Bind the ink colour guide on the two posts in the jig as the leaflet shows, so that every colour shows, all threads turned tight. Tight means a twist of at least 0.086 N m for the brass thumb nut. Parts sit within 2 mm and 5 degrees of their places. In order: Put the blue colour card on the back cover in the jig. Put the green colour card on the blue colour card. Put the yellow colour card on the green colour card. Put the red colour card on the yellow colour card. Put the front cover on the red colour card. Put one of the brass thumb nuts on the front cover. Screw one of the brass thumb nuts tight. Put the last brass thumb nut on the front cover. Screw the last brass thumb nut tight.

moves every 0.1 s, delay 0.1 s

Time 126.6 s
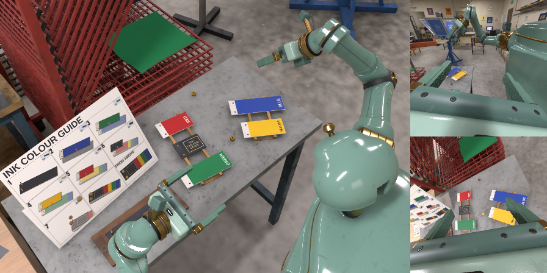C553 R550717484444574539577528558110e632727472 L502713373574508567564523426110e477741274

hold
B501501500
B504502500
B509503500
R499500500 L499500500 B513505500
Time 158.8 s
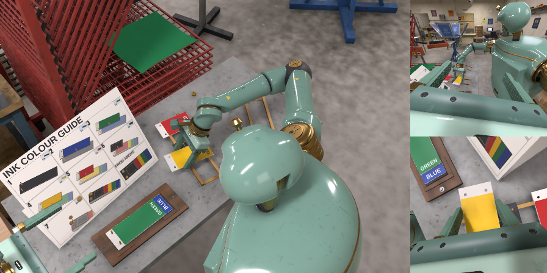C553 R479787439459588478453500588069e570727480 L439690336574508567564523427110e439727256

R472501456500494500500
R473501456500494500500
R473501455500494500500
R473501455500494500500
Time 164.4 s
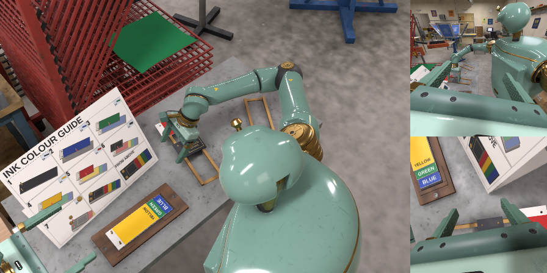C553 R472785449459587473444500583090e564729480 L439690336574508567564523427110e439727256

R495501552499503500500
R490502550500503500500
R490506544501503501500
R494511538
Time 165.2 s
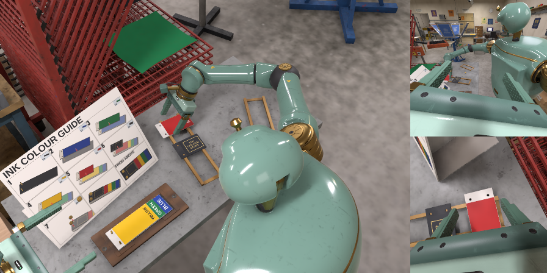C553 R468792481457587474450500586090e562731480 L439690336574508567564523427110e439727256

hold
hold
R499504500500499500500
R498508501500497500500
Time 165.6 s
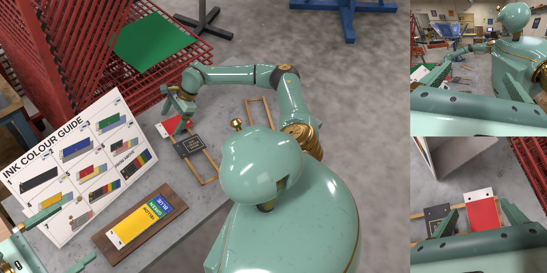C553 R469792481457587475449500586090e562731480 L439690336574508567564523427110e439727256

R499511500
R500511499
R500507500
hold
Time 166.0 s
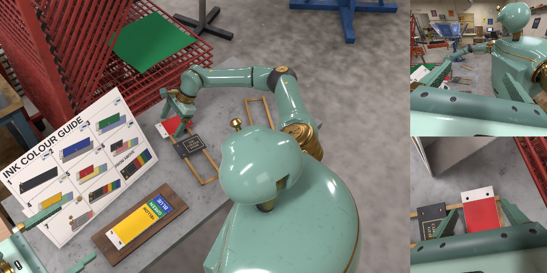C553 R468797481458587474447500585090e561733480 L439690336574508567564523427110e439727256

hold
R501499500500500500460
R501499500500500500460
R500500500500500500460
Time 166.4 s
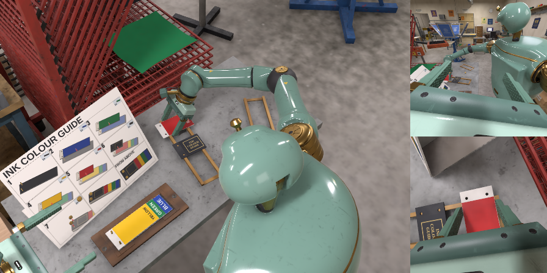C553 R468797481458587474447500585069e560733480 L439690336574508567564523427110e439727256

R500500499500500500490
R500499499500500500490
R501499500500500500490
hold
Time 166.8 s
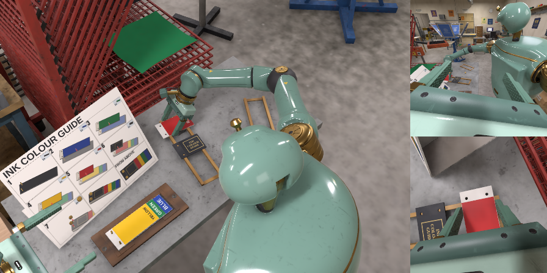C553 R468797481458587474447500585069e560733480 L439690336574508567564523427110e439727256

hold
R500500500
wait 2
R500490499
R501479498
R505471491
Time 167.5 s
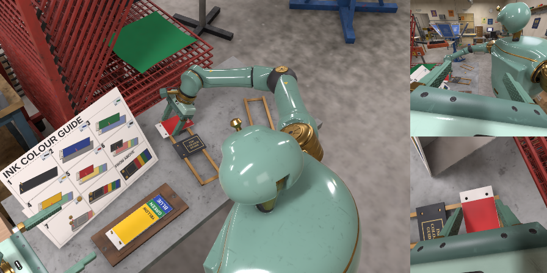C553 R468796481458587474447500585069e561733480 L439690336574508567564523427110e439727256

R509471480500499500500
R514481468500498500500
R519494457500497500500
R519501451499497500500
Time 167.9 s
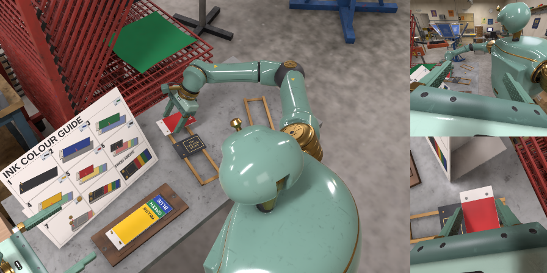C553 R471785474458587474446499584069e567728480 L439690336574508567564523427110e439727256

R514502450499497500500
R506503448499496499500
R497502448e486505501
R488502450500497500500
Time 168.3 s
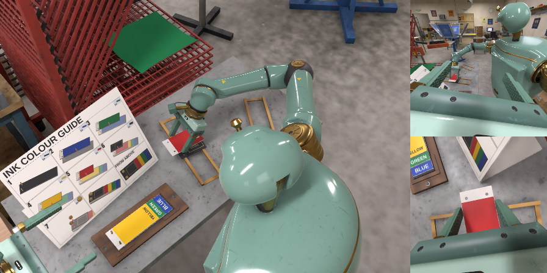C553 R477786452459587472443499582069e571728480 L439690336574508567564523427110e439727256

R481502451500497500500
R477502453500497500500
R476501455500497500500
R476501454500497500500
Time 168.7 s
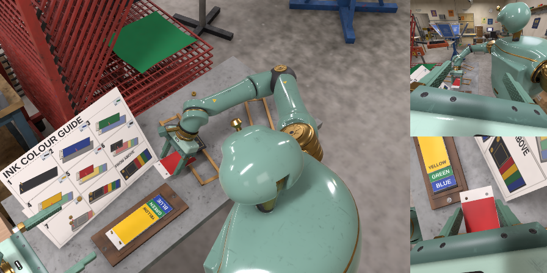C553 R470787431460587470439500580069e557733480 L439690336574508567564523427110e439727256

R476501454500497500500
R475501454500497501500
R475502455500497501500
R476502455
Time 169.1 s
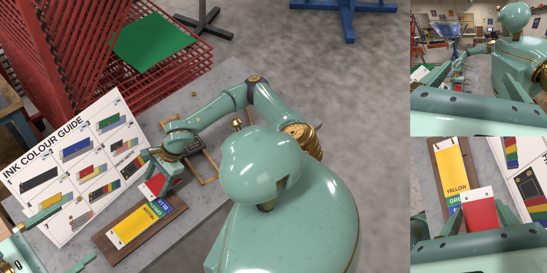C553 R460787412462587468436500577069e538740474 L439690336574508567564523427110e439727256

R476501455500498500500
R477501457500497500500
R478501460
R484501470499498501500
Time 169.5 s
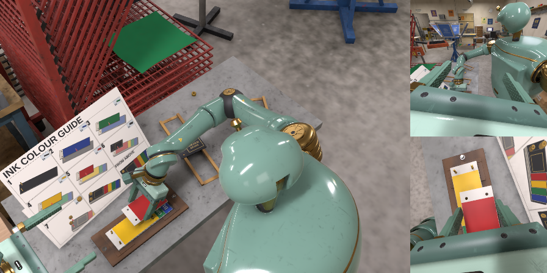C553 R450788392463587467433500574069e519744464 L439690336574508567564523427110e439727256

R490500481
R496500491
R499499497500500500500
hold
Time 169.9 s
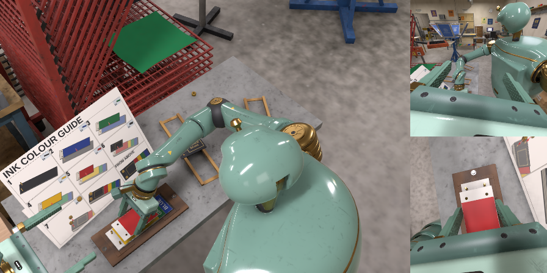C553 R444789383463587466431500573069e512745457 L439690336574508567564523427110e439727256

hold
R497500497
R493500493
R491500491
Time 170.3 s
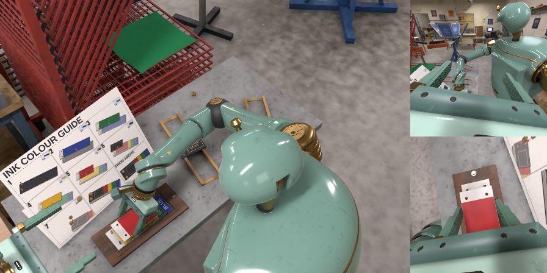C553 R444789382464587466431500573069e511745457 L439690336574508567564523427110e439727256

R491501492
R494501494
R497501496
R499502499
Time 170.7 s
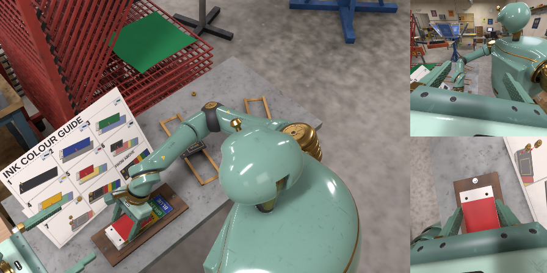C553 R440789379464587466431500573069e507745453 L438690336574508567564523427110e439727256

R500503500
R500504500
R500504500
R501503500
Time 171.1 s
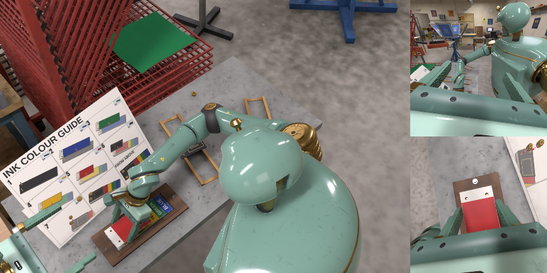C553 R440790379464587466431500573069e507746453 L439690336574508567564523427110e439727256

R501502500
hold
hold
hold
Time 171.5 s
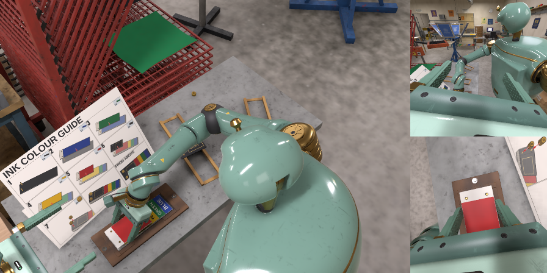C553 R440792378463587466431500573069e507747452 L439690336574508567564523427110e439727256

hold
R500503500
R501506500500500500515
hold
hold
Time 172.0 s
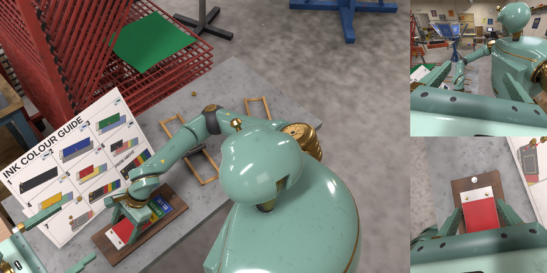C553 R440793378464587466431500573084e508747452 L439690336574508567564523427110e439727256

hold
hold
R500500500
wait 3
R501488500
R502477502500501500500
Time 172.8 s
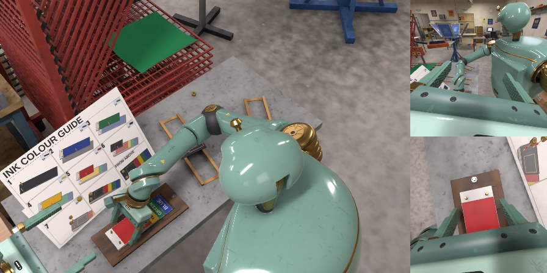C553 R440793379464587466431500573084e508747452 L439690336574508567564523427110e439727256

R509474515
R517479529500502500503
R523488540500503500500
R526497546501504499500
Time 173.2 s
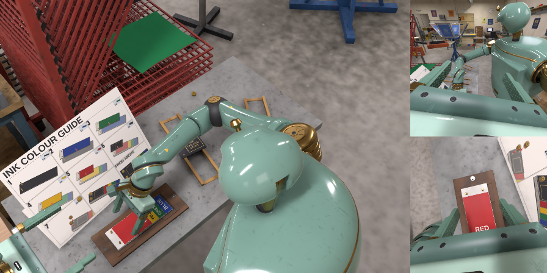C553 R443784385463587467433500574086e511742458 L438690336574508567564523427110e439727256

R528502548500504499500
R528502549500504499500
R529503549500504499500
R529502549501503500503
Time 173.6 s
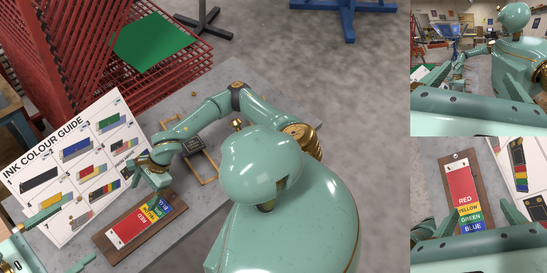C553 R453784402461587469437500577087e529740471 L438690336574508567564523427110e439727256

R528503549501503500500
R528502549500504499500
R528502548500504499500
R528502548500504499500
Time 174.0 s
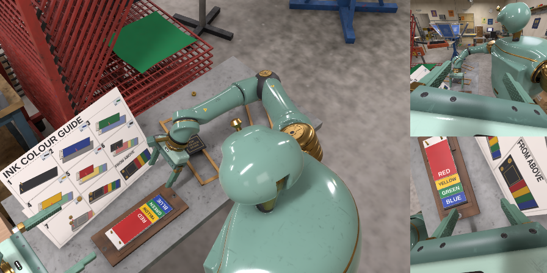C553 R466785426460587472442500581090e551735478 L439690336574508567564523427110e439727256

R528503549501504499500
R528503548501503500503
R525507543500503500500
R521511536500503499500
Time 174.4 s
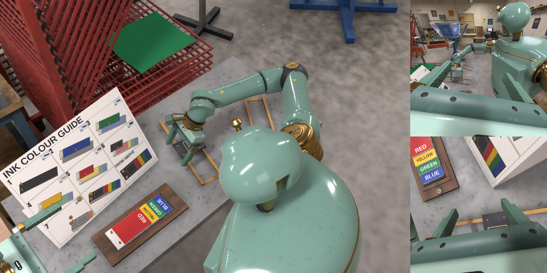C553 R478786447459588474446500584093e570728480 L439690336574508567564523427110e439727256

R515514526
R509515515
R505510507
hold
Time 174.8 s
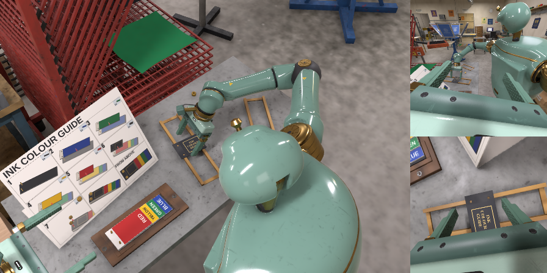C553 R484792459459588475448500585093e577726479 L439690336574508567564523427110e439727256

hold
hold
hold
R500503501
R501506501500499500500
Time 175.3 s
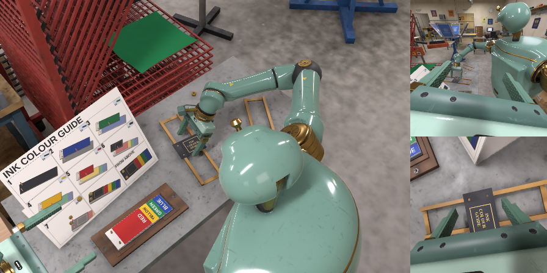C553 R485793459459588475448500586093e578726479 L439690336574508567564523427110e439727256

R501510501
R500511500
R500507500
hold
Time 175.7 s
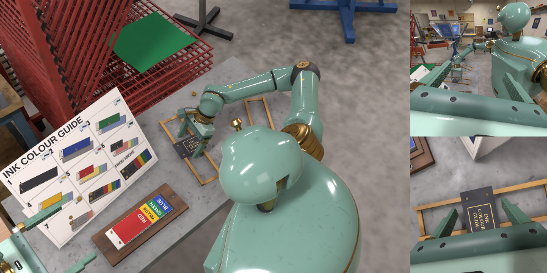C553 R485797459460588475447500585093e577727479 L439690336574508567564523427110e439727256

hold
R501499500500500500460
R500499500500500500460
R500500500500500500460
R500500500500500500490
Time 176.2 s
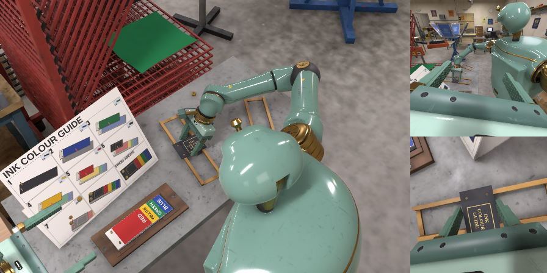C553 R485797459460588475447500585070e577727479 L439690336574508567564523427110e439727256

R501499499500500500490
R501499499500500500490
R500500500
hold
hold
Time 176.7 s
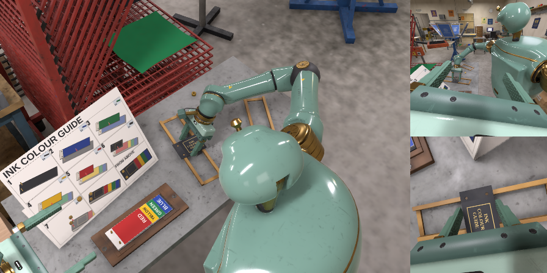C553 R485797459460588475447500585069e577727479 L439690336574508567564523427110e439727256

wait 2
R501489500
R500479498
R495472490
R490472480500498500500
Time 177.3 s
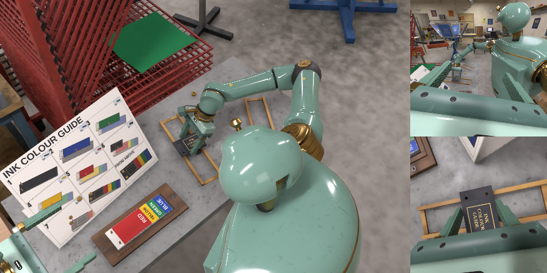C553 R485793459459588475448500585069e578726479 L439690336574508567564523427110e439727256

R483482469500497500500e480504503
R477495459500497500500e470509504
R475501454500497500500e464515502
R476502454500496500500e461518499
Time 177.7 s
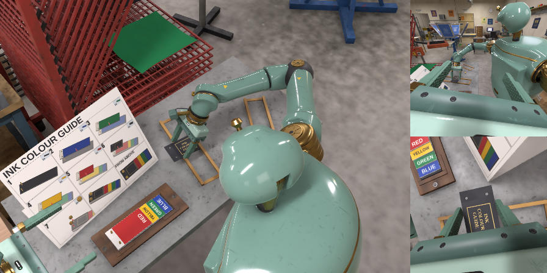C553 R478785447461588474445500583069e569727480 L439690336574508567564523427110e439727256

R476502454500496501500e459517497
R475502454500497501500
R475502454500497500500
R476502454500496500500
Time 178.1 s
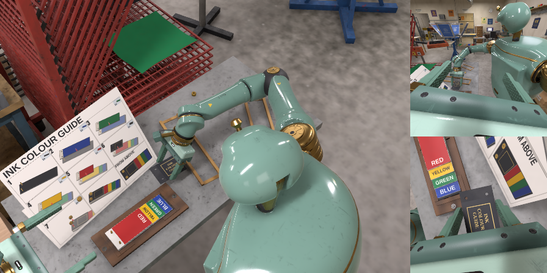C553 R468786427462588472440500580069e552735479 L439690336574508567564523427110e439727256

R476502454500496500500
R476502454500497500500
R475501454500497501500
R476502454500496501500
